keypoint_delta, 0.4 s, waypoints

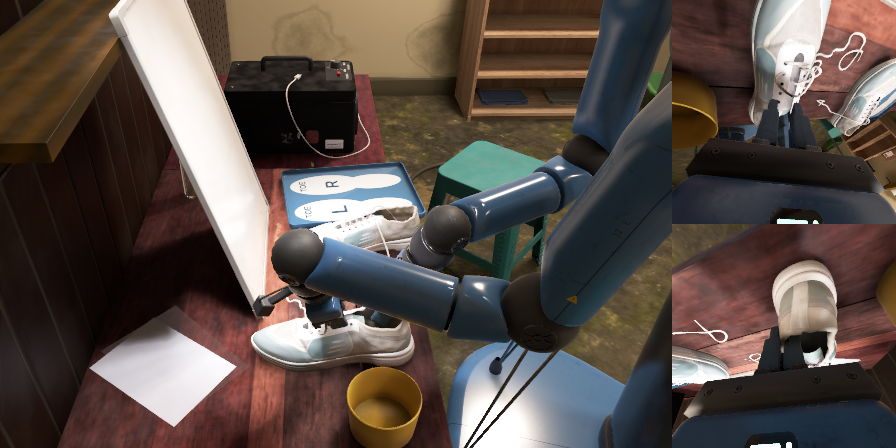R 89 768 759, -42 91 5, -13 -1 -99, 8. L 9 717 707, 24 89 39, -15 -36 92, 19. Base. Camera 825, 1 60 80, 100 -1 0

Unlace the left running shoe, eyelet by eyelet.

R500503501500501492502501508 L489527500501503492498496508 B500500500
